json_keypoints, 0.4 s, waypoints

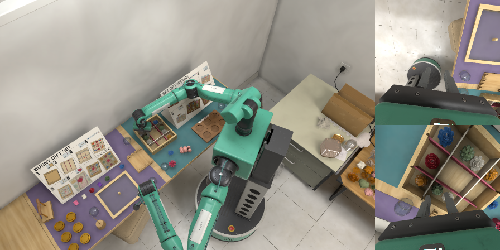R 668 43 61, -1 1 -100, -94 -34 1, 35. L 356 440 178, -1 0 -100, 90 -44 -1, 35. Base. Camera -29 740 1630, 25 -48 -84, -90 -44 -2
{"right": {"points": [668.5, 42.5, 181.2, 693.6, 52.4, 61.1, 641.4, 33.9, 61.4]}, "left": {"points": [357.6, 440.0, 297.6, 381.2, 428.2, 177.3, 331.7, 452.1, 177.8]}, "base": [0.0, 0.0, 0.000]}

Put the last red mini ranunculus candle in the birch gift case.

{"right": {"points": [668.8, 40.1, 328.4, 700.7, 53.4, 208.3, 634.4, 29.8, 208.6]}, "left": {"points": [357.7, 439.6, 297.6, 381.3, 428.0, 177.3, 331.7, 452.0, 177.9]}}
